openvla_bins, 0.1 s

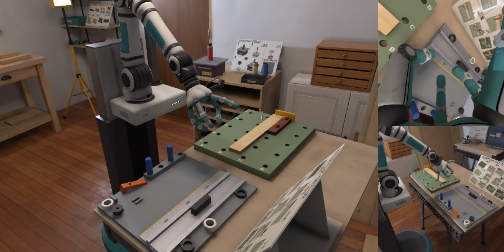R 85 -8 1020, 46 89 -7, -74 34 -58, 43, tips 0 -30 147, 113 -36 129, 18 24 146, -17 24 147, -111 -36 131. Base. Camera 1523, -5 -89 -46

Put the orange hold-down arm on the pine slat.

112 133 121 135 151 131 70 128 128 128 128 128 128 128 128 128 128 128 128 128 128 128 128 128 128
